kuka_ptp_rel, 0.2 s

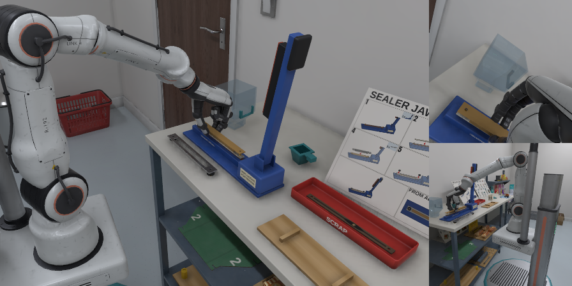R joints -25 -4 122 -35 31 31, 561 209 67, 5 0 -100, 99 12 5, 19, tips 21 46 176, 34 86 178, 9 87 177, -14 61 79, -31 60 72. Torso joints 354. Base. Camera 98 -782 670, 37 77 -52, 90 -43 1

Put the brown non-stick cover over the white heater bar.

PTP_REL {A1 0.01, A2 0.25, A3 0.26, A4 -0.33, A5 -0.52, A6 0.66}
GRIP(4.0)
